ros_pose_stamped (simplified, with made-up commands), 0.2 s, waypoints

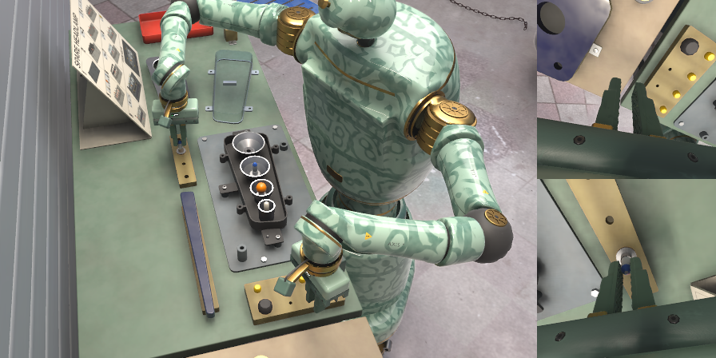R 443 -296 56, 1 0 -100, 83 -56 1, 11. L 541 339 173, 0 0 -100, -14 -99 0, 15. Base. Camera 967 732 1083, -43 -54 -72, -78 62 0
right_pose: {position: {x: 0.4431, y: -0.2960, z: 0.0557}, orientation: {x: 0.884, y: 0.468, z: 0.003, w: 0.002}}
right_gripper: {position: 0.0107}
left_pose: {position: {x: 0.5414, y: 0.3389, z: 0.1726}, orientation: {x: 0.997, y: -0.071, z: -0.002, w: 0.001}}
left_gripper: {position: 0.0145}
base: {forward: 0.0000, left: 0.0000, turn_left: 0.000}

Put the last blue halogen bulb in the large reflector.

right_pose: {position: {x: 0.4428, y: -0.2952, z: 0.0642}, orientation: {x: 0.884, y: 0.468, z: 0.003, w: 0.002}}
right_gripper: {position: 0.0000}
left_pose: {position: {x: 0.5414, y: 0.3390, z: 0.1726}, orientation: {x: 0.997, y: -0.071, z: -0.002, w: 0.002}}
base: {forward: -0.0001, left: 0.0000, turn_left: 0.000}
